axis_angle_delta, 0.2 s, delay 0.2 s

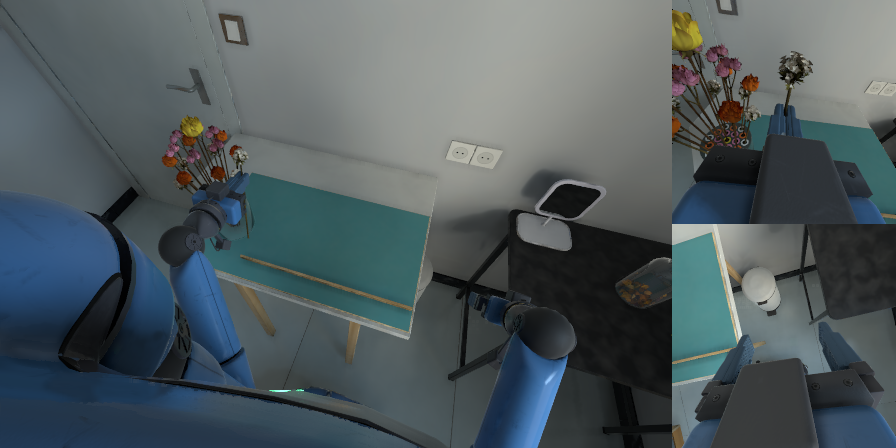R 459 -220 179, 53 0 -85, 0 -100 0, 94. L 472 415 333, 97 12 -20, 10 -99 -8, 4. Base. Head 22 54. Camera 98 27 834, 55 22 -81, 37 -93 0

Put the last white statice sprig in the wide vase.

right position: 0.0 0.0 0.0
left position: -3.1 7.7 3.2; rotation: 0.13 -0.99 -0.01 16.4; gripper: 0.0
base: 0.0 0.0 0.0
